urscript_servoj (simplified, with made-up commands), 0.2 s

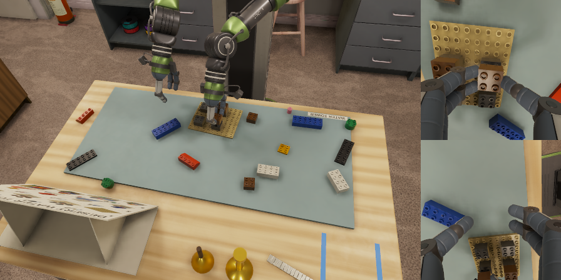R joints -15 -19 95 -22 -40 -145, 379 -171 95, 0 0 -100, -99 12 0, 46, tips 0 -32 145, 12 31 147, -12 32 147. L joints -36 -1 73 -31 -41 -131, 433 8 69, 0 -1 -100, 100 -8 0, 25, tips 0 20 144, 12 -22 147, -12 -22 146. Torso joints 805. Base. Camera 1065 198 816, -57 -20 -80, -24 97 -6
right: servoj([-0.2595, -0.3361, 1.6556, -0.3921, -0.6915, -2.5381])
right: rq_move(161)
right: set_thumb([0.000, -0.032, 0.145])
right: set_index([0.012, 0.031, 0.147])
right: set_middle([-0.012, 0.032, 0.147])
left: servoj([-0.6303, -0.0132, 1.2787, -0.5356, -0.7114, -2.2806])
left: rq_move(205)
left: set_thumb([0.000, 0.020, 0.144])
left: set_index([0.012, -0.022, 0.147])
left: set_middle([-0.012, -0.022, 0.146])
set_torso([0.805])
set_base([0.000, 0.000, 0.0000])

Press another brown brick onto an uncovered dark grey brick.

left: servoj([-0.6220, 0.0150, 1.2368, -0.5028, -0.7243, -2.3121])
left: rq_move(235)
left: set_thumb([0.000, -0.010, 0.129])
left: set_index([0.012, 0.006, 0.135])
left: set_middle([-0.012, 0.005, 0.135])
